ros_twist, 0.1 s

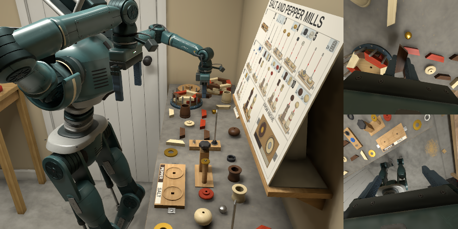R 300 -184 366, 0 0 -100, 0 -100 0, 110. L 393 458 100, 1 0 -100, 20 -98 0, 23. Base. Camera 646 -853 662, -28 85 -45, 95 31 0

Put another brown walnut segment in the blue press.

right_twist: {linear: {x: 0.000, y: 0.000, z: 0.000}, angular: {x: 0.00, y: 0.00, z: 0.00}}
right_gripper: {position: 0.110}
left_twist: {linear: {x: -0.132, y: 0.229, z: -0.001}, angular: {x: 0.03, y: 0.01, z: -1.72}}
left_gripper: {position: 0.000}
cmd_vel: {linear: {x: 0.000, y: 0.000}, angular: {z: 0.00}}
